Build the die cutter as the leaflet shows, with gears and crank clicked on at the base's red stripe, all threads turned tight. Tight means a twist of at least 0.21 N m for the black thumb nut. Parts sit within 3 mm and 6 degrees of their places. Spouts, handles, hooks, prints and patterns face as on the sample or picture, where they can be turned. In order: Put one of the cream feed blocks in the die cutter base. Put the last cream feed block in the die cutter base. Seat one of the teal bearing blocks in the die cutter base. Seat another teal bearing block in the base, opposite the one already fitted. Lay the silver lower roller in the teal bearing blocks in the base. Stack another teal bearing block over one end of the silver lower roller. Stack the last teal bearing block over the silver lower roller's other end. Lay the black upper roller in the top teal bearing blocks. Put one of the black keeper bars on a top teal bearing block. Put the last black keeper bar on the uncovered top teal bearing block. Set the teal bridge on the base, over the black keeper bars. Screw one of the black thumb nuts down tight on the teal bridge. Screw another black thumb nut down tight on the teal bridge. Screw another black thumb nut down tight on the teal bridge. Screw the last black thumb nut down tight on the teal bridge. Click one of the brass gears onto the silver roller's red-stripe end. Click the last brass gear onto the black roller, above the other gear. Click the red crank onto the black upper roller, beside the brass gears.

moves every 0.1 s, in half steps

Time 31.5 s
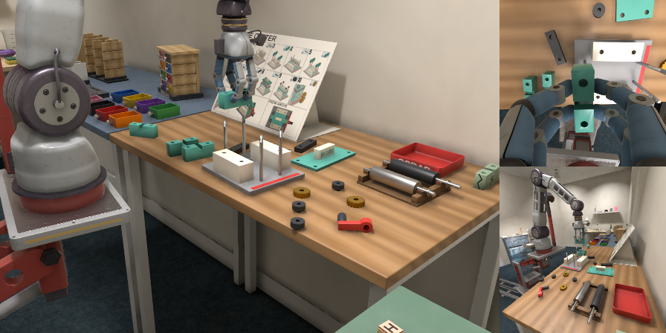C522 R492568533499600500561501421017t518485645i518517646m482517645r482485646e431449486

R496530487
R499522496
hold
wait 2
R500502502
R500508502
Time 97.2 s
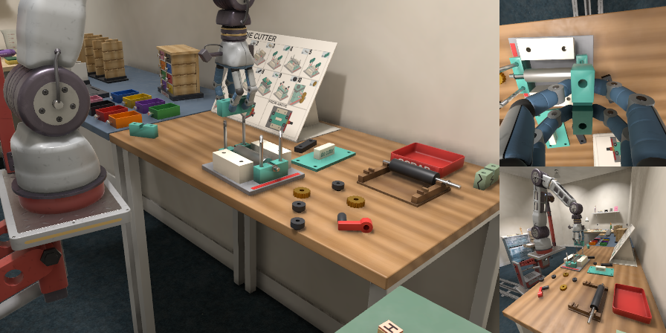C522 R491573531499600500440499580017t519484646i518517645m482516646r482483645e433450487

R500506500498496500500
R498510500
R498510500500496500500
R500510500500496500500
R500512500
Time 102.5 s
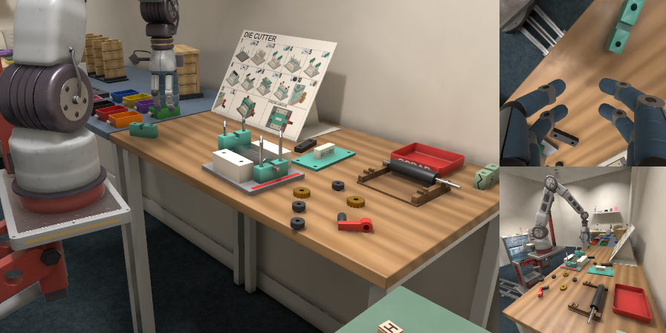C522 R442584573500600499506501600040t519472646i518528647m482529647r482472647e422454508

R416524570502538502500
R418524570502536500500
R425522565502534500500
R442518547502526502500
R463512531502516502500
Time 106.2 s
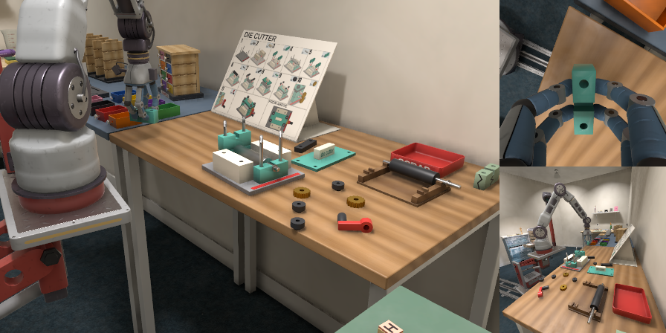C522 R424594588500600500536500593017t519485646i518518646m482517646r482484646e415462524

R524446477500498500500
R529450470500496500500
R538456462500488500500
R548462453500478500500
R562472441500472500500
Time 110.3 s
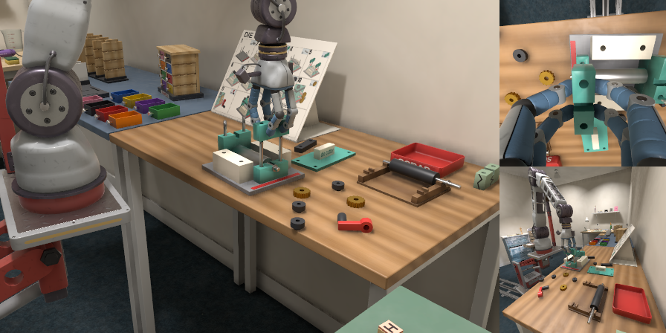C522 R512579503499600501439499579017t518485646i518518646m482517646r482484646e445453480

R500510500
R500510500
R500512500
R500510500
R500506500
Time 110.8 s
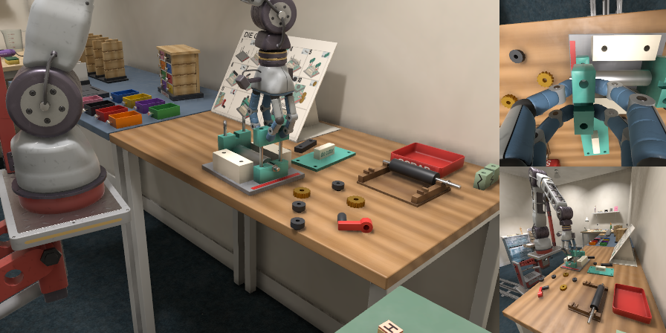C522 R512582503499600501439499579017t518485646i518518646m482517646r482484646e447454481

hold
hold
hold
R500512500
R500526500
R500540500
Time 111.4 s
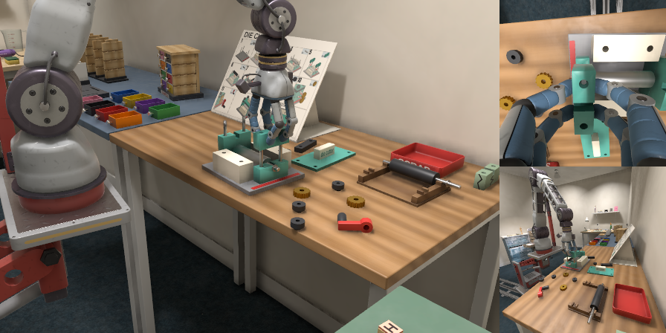C522 R512585503500600501439499579017t518485646i518518646m482517646r482484646e449454482

R500546500
R500540500
R498530500
R500520500
R500514500
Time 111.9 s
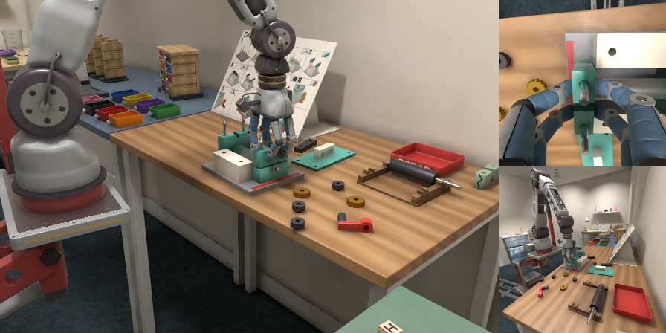C522 R512594503499600501439499579017t518485646i518518646m482517646r482484646e455458484

R500506500t501532482i499454468m499454468r499543470
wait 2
Rt500517493i499473488m499474488r499525489
R500500500t499500500i500499500m500499500r500501500
Rt499499500i500500501m500501500r500499500
Ri500501500
Rt500500499
Rt500500499i500500499m500500499r500500499
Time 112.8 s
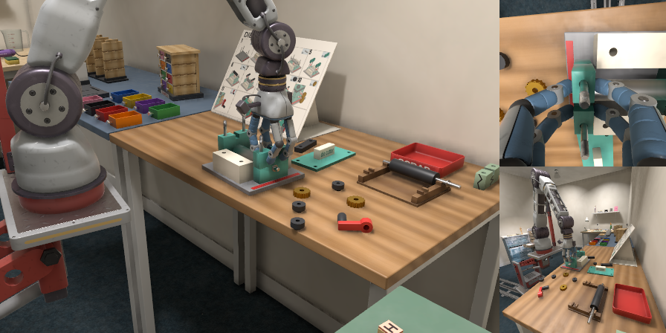C522 R512595503499600501439499579022t518482646i518520647m482520646r482482646e456458484

R500498500t500495500i500504500m500504500r500496500
R500494500t500490500i500509499m500509500r500491500
R500482500t500487501i500512500m500512501r500487501
R500468500m500510500
R500444500
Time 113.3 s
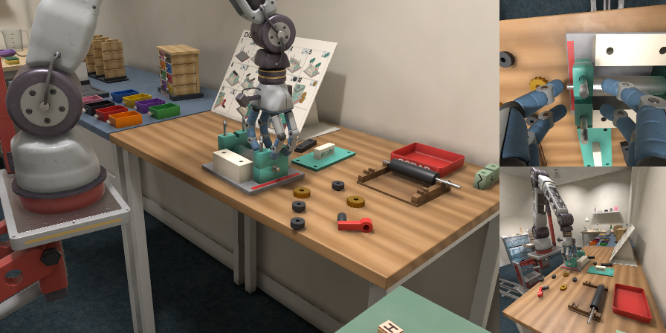C522 R512589503500600501439499579047t518469647i518532646m482531647r482469647e453456483

R504424501t500498500i500502500m500502500
R516420499
R535430499500504502500
R551458500500522502500
R563486500498544502500
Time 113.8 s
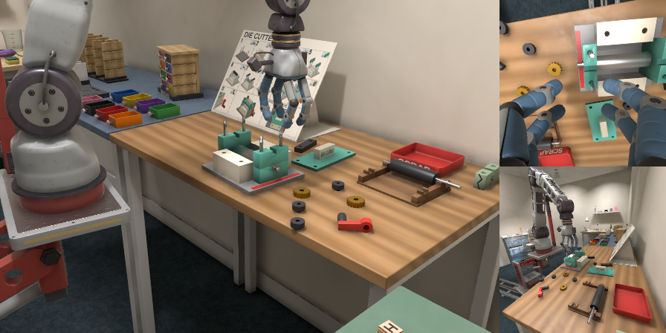C522 R521573503499600501448499586049t518468647i518533646m482532647r482468647e447453480

R581508501498556500500
R595520501500558500500
R601526500500556500500
R603526500500556500500
R603526502500556498500
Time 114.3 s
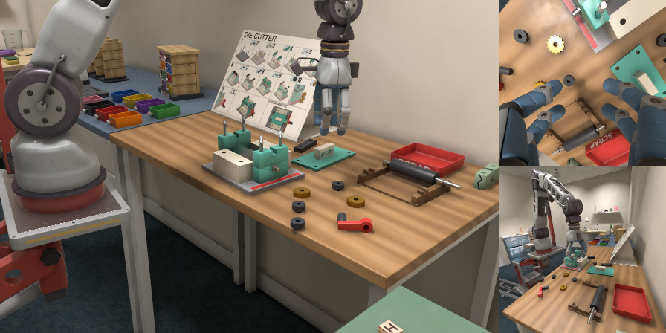C522 R547578504498600500499500600049t518468647i518533646m482532647r482468647e467465483

R603526500500556498500
R603526500500554498500
R603526502498556498500
R603526502498556498500
R603526500500556498500
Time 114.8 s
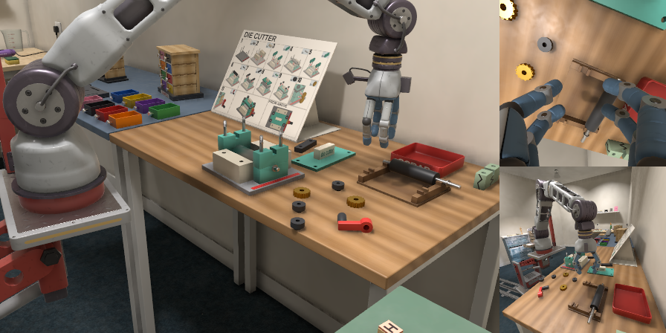C522 R575586504499600499549501587049t518468647i518533646m482532647r482468647e488484485

R599526500500554500500
R593522501500550498500
R571518501500538498500
R546510501500524498500
R522504501500512498500
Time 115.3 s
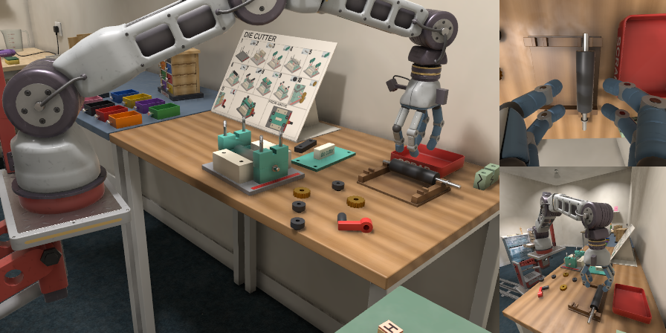C522 R594591504499600500577501564049t518468647i518533646m482532647r482468647e503508486

R508500499
hold
R500500500
R500502500t500502500i500499500m500498500r500502500
R500510500t500501500
R500522502t500507499i500490499m500489498r500511498
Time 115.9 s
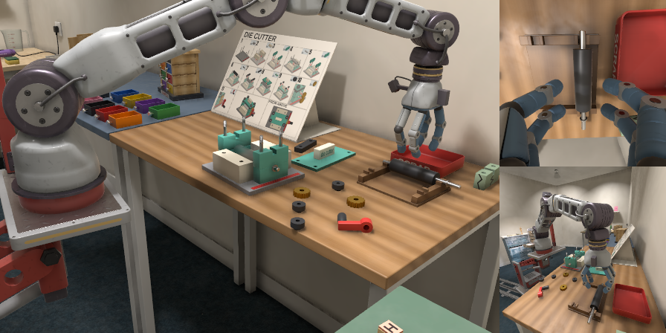C522 R594591504499600500577501564048t518469647i518532646m482531647r482469647e503509486

R502538502t500501500i500499500m500499500r500501500
R504548503500502500500t500502500i500498500m500497500r500503500
R502548500t500498501i500502501m500503501r500496501
R500538500m500502500
R500528500t500499500m500502500
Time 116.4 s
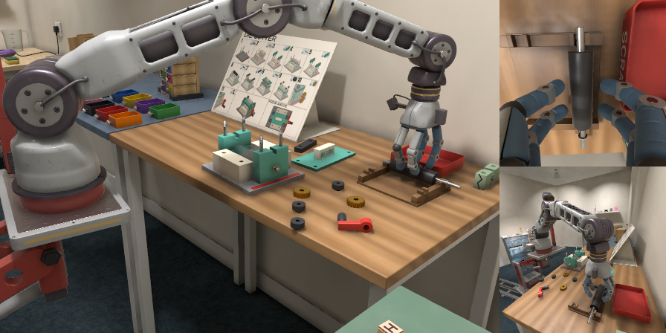C522 R594602504499600500578501563043t518470647i518530647m482528647r482472647e505514487

R500520500
R500510500
hold
hold
hold
Rt500503500i500496500m500497500r500504500
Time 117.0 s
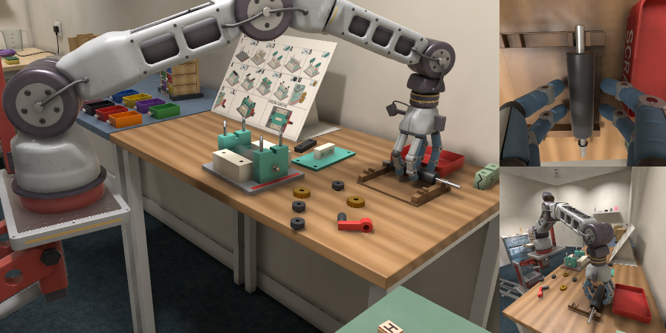C522 R594605504499600500578501563043t518470647i518530647m482529646r482471647e506515487

Rt500505500i500495500m500495500r500505500
Rt500505500i500495500r500505500
Rt500505500i500495500m500495500r500505500
Rt500505500i500495500m500495500r500505500
Rt500505500i500495500m500495500r500506500
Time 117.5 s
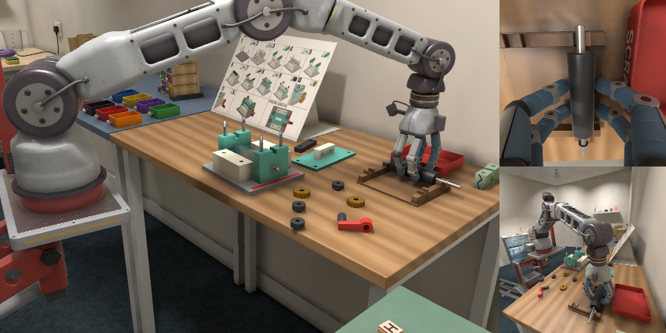C522 R594605504499600500578501563029t518477647i518522647m482522647r482477647e506515487

Rt500499500i500494500m500495500r500500499
Rt500507497i500489496m500491497r500511496
Rt500521491i500471486m500472487r500530486
Rt500534483i500458474m500458475r500545474
R500490500t500536481i500455470m500455471r500548469
R500472500r500547470
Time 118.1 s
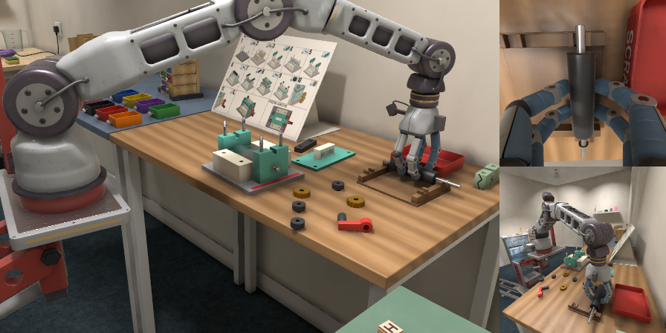C522 R594604504499600500578501563025t518479646i518520646m482520646r482479646e506515487

R488456502t500534482
R465452505r500546471
R438450510
R415452513
R400454515
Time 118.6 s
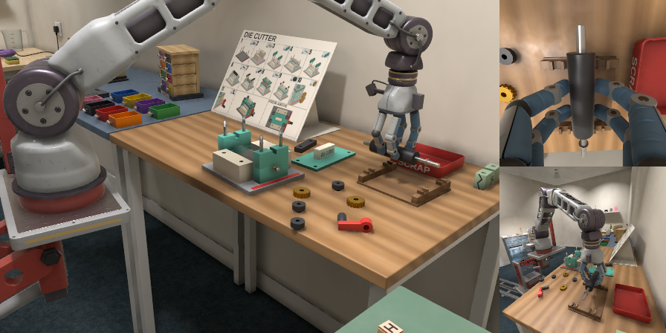C522 R579592506500600500578500563024t518479646i518520646m482520646r482479646e496496487

R396458516500502500500
R394456516
R396458516
R397458514
R396458516500502502500
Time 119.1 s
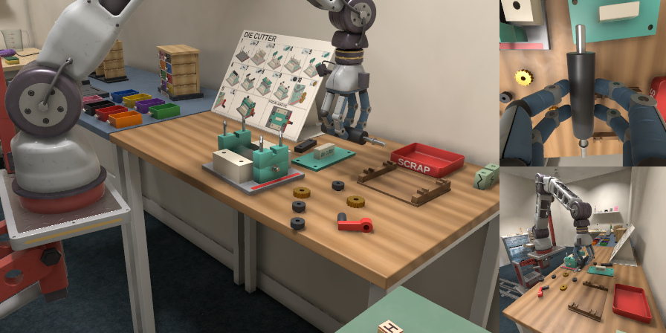C522 R551582510500600500578500562024t518479646i518520646m482520646r482479646e475472487

R396456516
R396458516
R397458514
R397458514
R399458514500502502500
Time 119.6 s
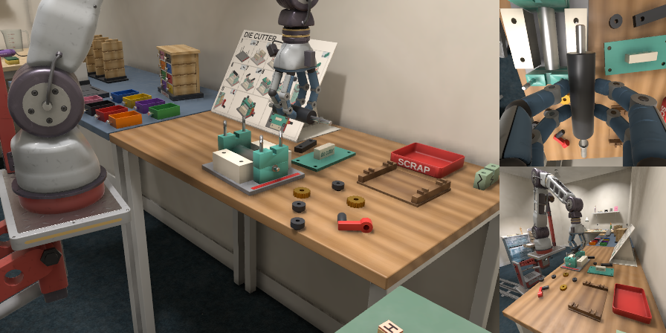C522 R523571514500600500579500562024t518479646i518520646m482520646r482479646e452456485

R396460516
R404476515
R419504512
R446536510
R473560506
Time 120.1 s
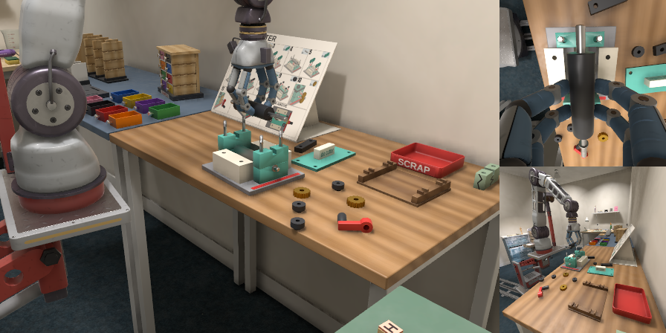C522 R502572518500600499579501561024t518479646i518520646m482520646r482479646e436450483

R492566501
R500554500
R500532500
hold
R500498500
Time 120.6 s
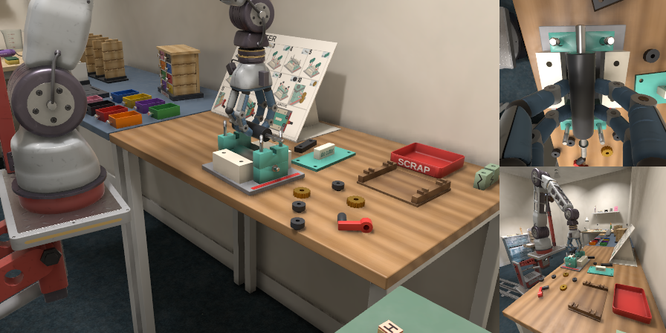C522 R501583518499600499579501561024t518479646i518520646m482520646r482479646e443453486

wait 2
R500498500
R500502498502502500500
R500506498
R500508498
R500508498
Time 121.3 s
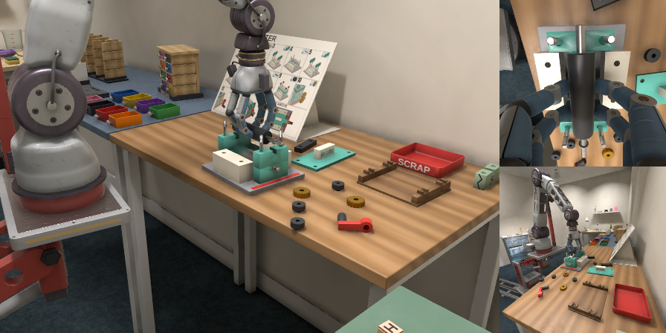C522 R502584517499600500580501560024t518479646i518520646m482520646r482479646e444453487

R500508498
R500508500
R500508500
R500508500
R500508500
